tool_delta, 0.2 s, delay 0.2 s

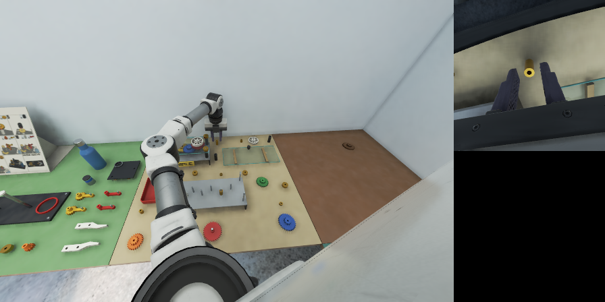R -56 546 642, 0 100 0, 100 0 4, 30. Base. Camera 589, 0 71 71, 100 0 0

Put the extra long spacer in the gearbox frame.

R500500512 B500500500
